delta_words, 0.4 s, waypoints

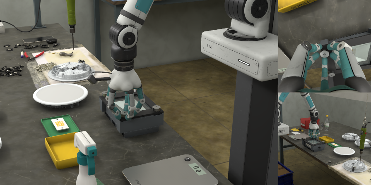R -46 630 1316, 0 100 0, 72 0 70, 34, tips 0 -25 146, 24 -8 146, 14 20 146, -14 20 146, -23 -7 147. Camera 716, 0 39 92, 100 0 0

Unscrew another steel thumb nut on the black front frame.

R right 0 ccw 1 close 11t500506500i494501500m497496500r504495500l507502500
